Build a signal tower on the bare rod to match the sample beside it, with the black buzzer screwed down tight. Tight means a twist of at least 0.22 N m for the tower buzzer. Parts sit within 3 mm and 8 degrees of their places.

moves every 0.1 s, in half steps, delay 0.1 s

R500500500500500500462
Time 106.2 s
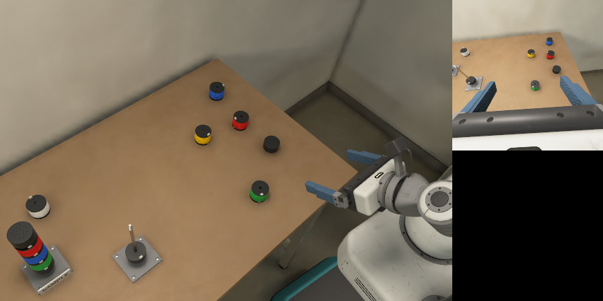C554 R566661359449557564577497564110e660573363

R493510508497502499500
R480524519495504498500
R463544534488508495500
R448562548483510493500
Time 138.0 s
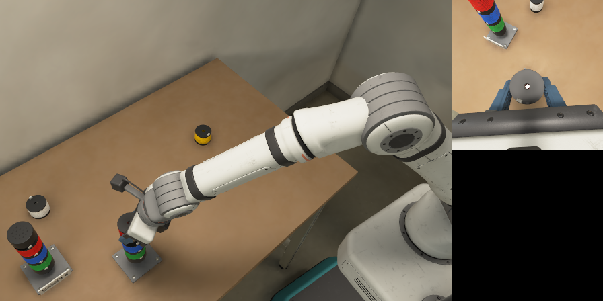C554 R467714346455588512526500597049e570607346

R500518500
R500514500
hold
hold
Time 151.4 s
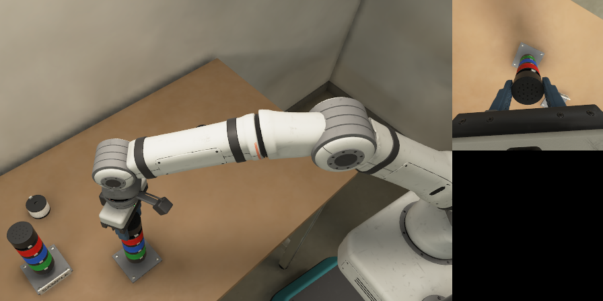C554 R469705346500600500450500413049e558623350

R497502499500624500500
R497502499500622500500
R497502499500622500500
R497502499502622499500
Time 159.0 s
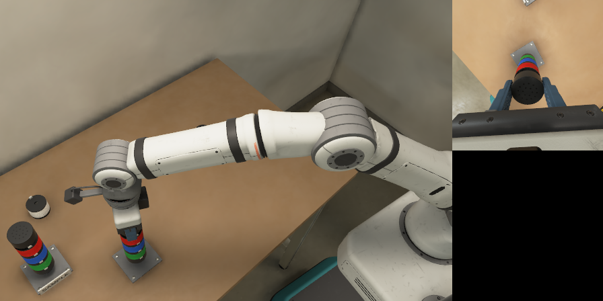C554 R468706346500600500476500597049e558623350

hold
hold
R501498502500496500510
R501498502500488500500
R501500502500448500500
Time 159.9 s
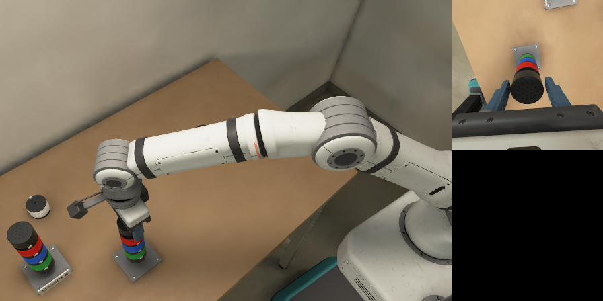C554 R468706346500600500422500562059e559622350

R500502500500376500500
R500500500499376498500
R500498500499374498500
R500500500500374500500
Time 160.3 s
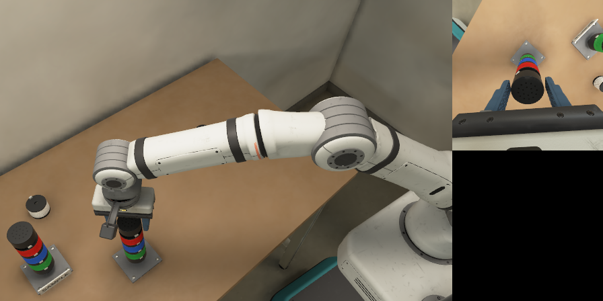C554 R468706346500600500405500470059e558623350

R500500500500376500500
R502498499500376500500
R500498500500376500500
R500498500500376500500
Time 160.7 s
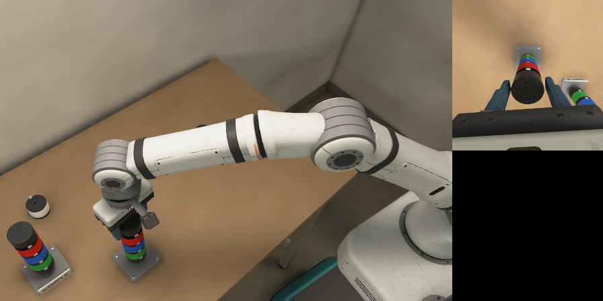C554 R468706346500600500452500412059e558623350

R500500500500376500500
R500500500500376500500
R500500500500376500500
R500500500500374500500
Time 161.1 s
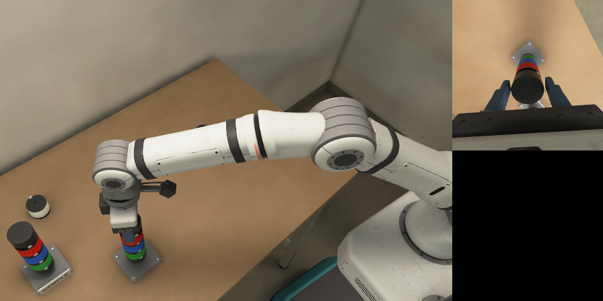C554 R468706346500600500536500407059e558623350

R500500500500374500500
R500500500500376500500
R500498500500376500500
R502498499500376500500
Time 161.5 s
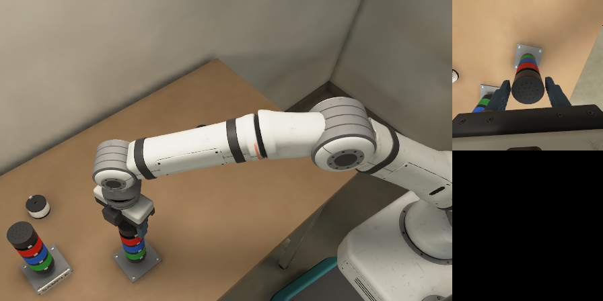C554 R468706346500600500595500467059e558623350

R502500499500376500500
R500500500500376500500
R500500500500376500500
R500500500500376500500
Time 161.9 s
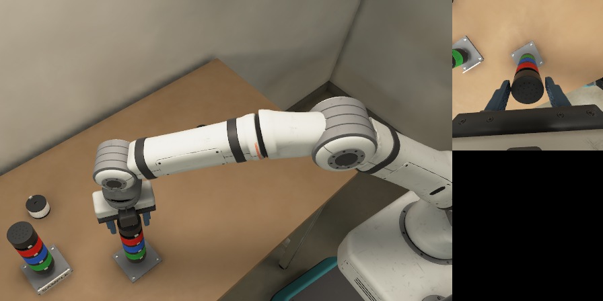C554 R468706346500600500586500551059e558623350

R500500500500378500500
R500500500500398500500
R500500500500426500487
R500498500500462500500
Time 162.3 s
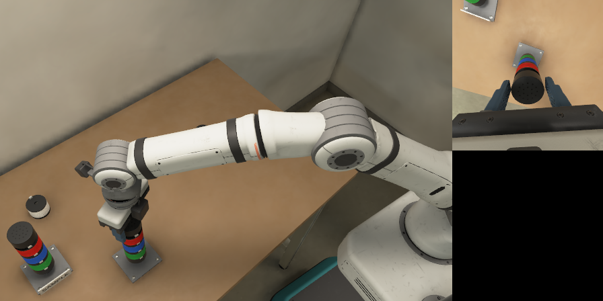C554 R468706346500600500526500597059e558623350

R500498500500496500500
R500500500500550500500
R500500500500596500494
R500500500500620500500
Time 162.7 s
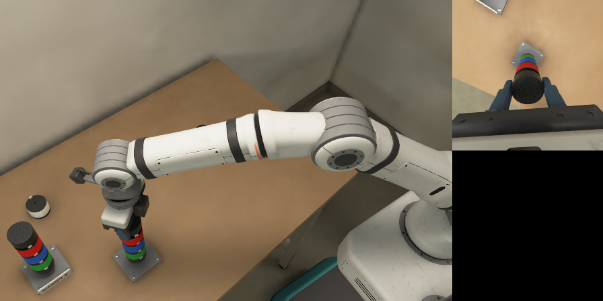C554 R468706346500600500537500593049e558623350

R500500500500624500500
R500500500500624500500
R500500500500626500500
R500500500500626500500
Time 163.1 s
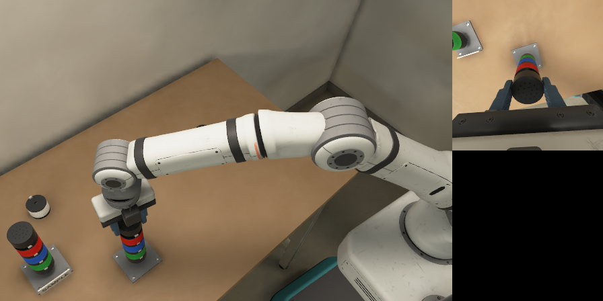C554 R468706346500600500595500533049e558623350

R500500500502624499500
R500500500502624499500
R500500500500624500500
R500500500500626500500
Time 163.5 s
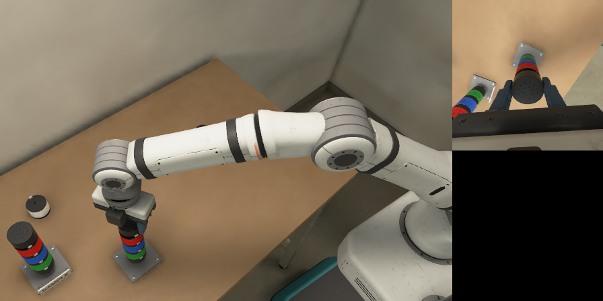C554 R468706346500600500586500448049e558623350

R500500500500626500500
R500500500501624502500
R500500500502624499500
R500500500502624499500
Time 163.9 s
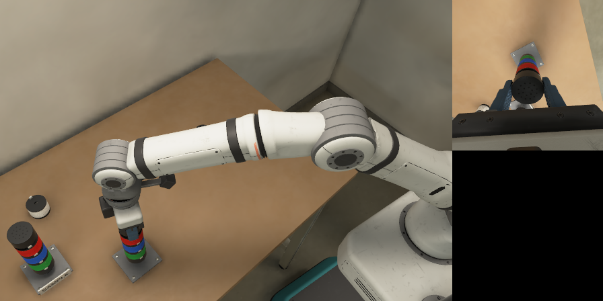C554 R468706346500600500516500401049e558623350

R500500500502624499500
R500500500503624501500
R500500500503626501500
R500500500502626499500
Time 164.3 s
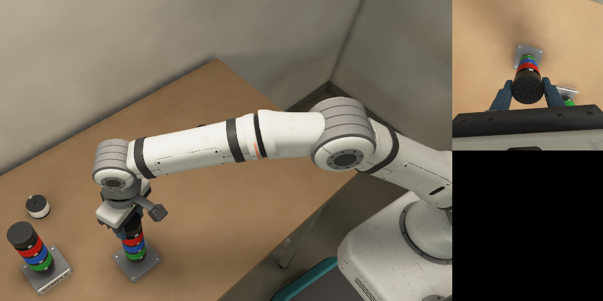C554 R468706346500600499435500424049e558623350

R500500500502624499500
R501500502502624499500
R501500502502624499500
R501500502500626500500
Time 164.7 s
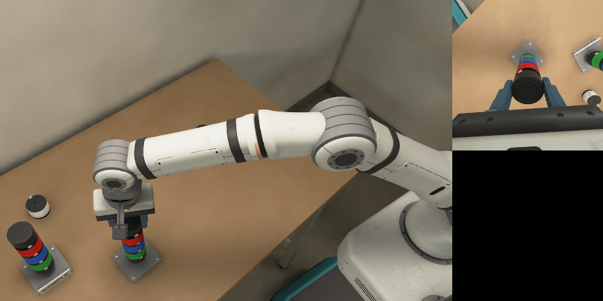C554 R468706346500600500400500501049e558623350

R501500502500626500500
R501500502500626500500
R501500502500620500500
R501500502500600500500
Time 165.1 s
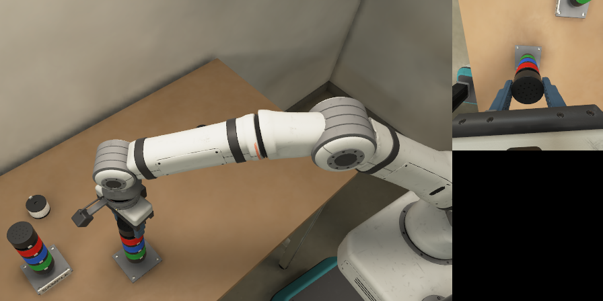C554 R468706346500600500437500578049e558623350

R501500502500574500500
R501500502500542500500
hold
hold
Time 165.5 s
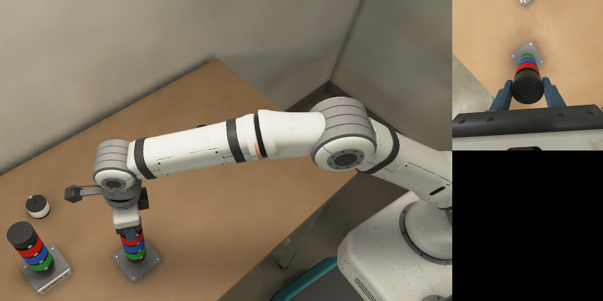C554 R468706346500600500477500597049e558623350

hold
R501500502500496500510
R501500502500488500500
R501500502500448500500
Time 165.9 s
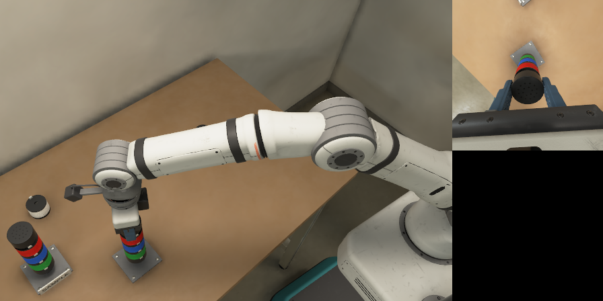C554 R468706346500600500474500597050e558623350

R500500500500404500500
R501500497500380500500
R501500497500376500500
R500500500500376500500
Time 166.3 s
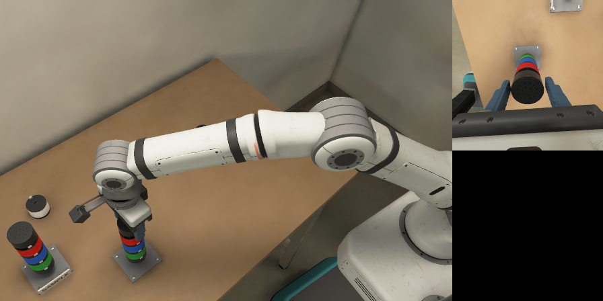C554 R468706346500600500416500554059e558623350

R500500500499374498500
R500500500499374498500
R500500500500376500500
R501498502500376500500
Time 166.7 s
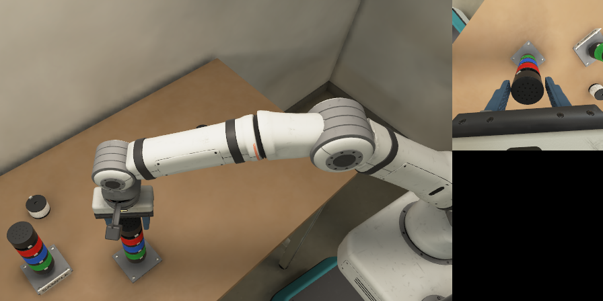C554 R468706346500600500405500470059e558623350

R502498499500376500500
R500500500500376500500
R500500500500376500500
R500498500499374498500
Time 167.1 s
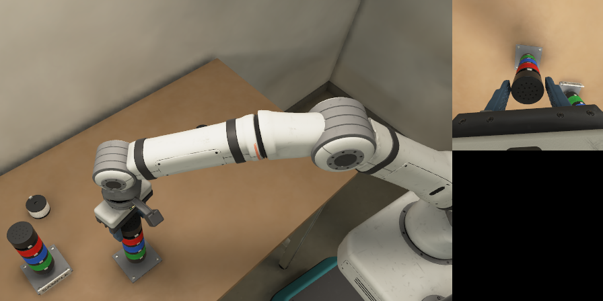C554 R468706346500600500461500408059e558623350

R500498500499374498500
R500500500500376500500
R500500500500376500500
R502500499500376500500
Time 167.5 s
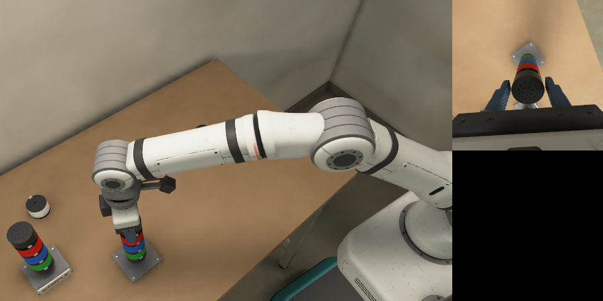C554 R468706346500600500546500411059e558623350

R500500500500376500500
R500500500500376500500
R500498500500374500500
R500500500500374500500
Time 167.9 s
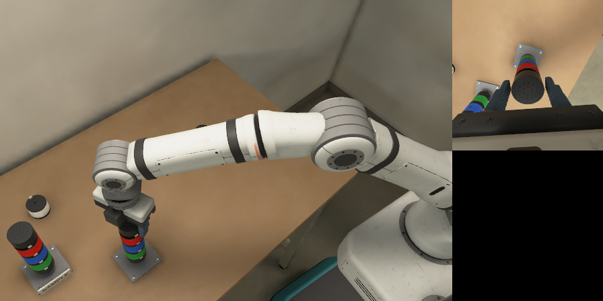C554 R468706346500600500599500489059e558623350

R500500500500376500500
R500500500500376500500
R500500500500376500500
R500500500500376500500
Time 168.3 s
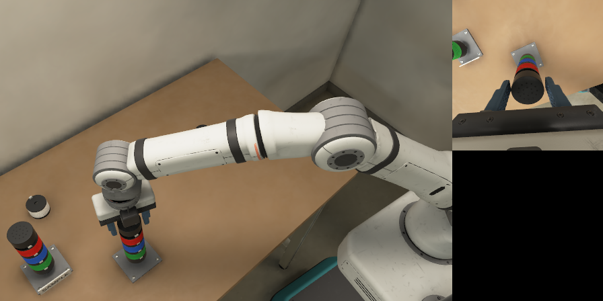C554 R468706346500600500580500560059e558623350

R500500500499380498500
R500498500499400498500
R500500500500426500487
R502498499500460500500
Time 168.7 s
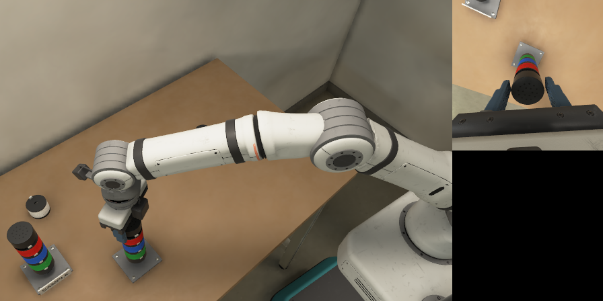C554 R468706346500600500518500598059e558623350

R502498499500496500500
R500500500500550500500
R500500500500596500494
R500500500501620502500
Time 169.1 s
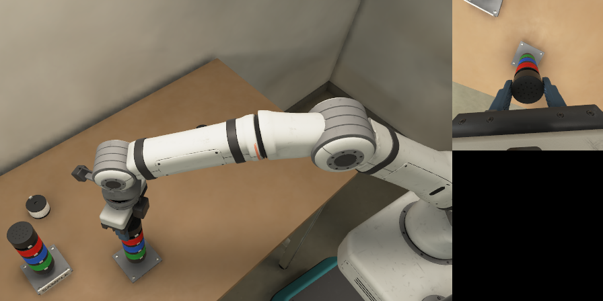C554 R468706346500600500546500589049e558623350

R500500500501624502500
R500500500501624502500
R500500500500624500500
R500500500500624500500
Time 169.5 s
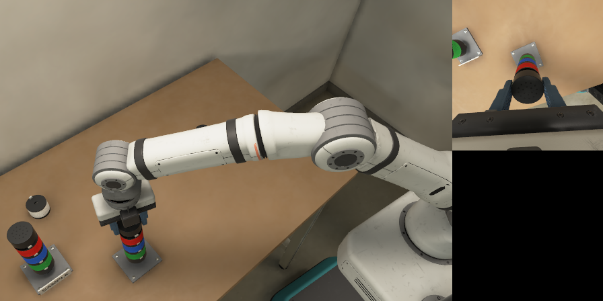C554 R468706346500600500598500522049e558623350

R501500502501626502500
R501500502501626502500
R501500502501624502500
R501500502501624502500
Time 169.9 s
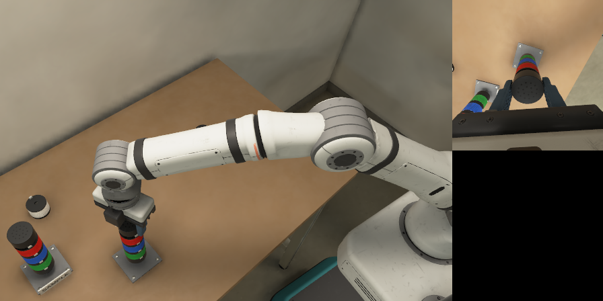C554 R468706346500600500580500440049e558623350

R501500502503626501500
R501500502502626499500
R501500502502624499500
R501500502502624499500
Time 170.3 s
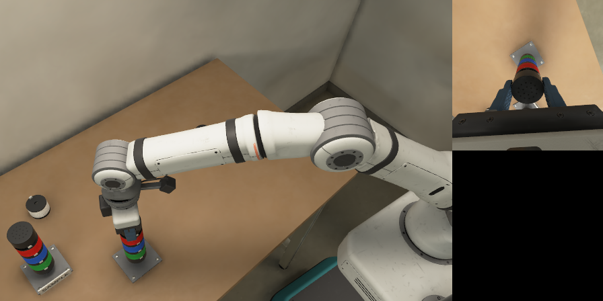C554 R468706346500600500505500400049e558623350

R501500502502624499500
R500500500502624499500
R500500500502626499500
R500500500502626499500
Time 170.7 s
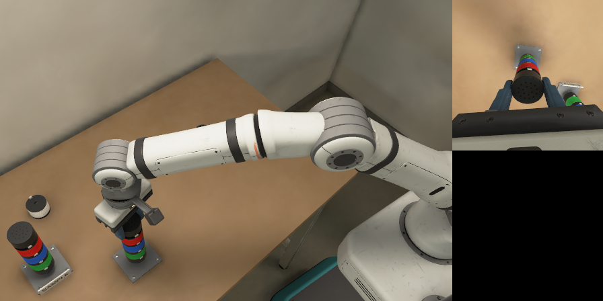C554 R468706346500600499420499441049e558623350

R500500500502624499500
R500500500502624499500
R500500500502624499500
R500500500502626499500
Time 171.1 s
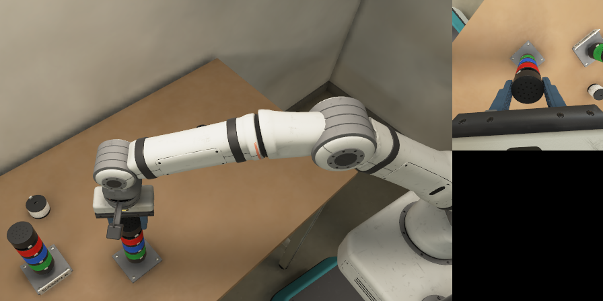C554 R468706346500600500401500512049e558623350

R500500500502626499500
R500500500500624500500
R500500500500620500500
R500500500500600500500
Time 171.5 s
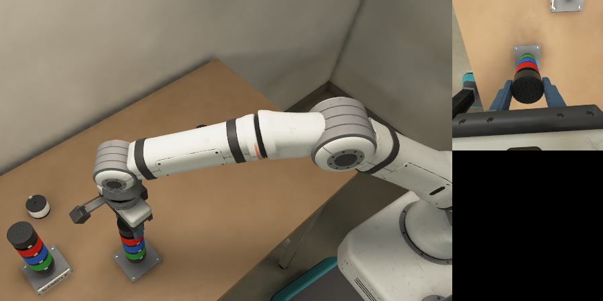C554 R468706346500600500453500588049e558623350

R500500500500574500500
R500500500500542500500
hold
hold
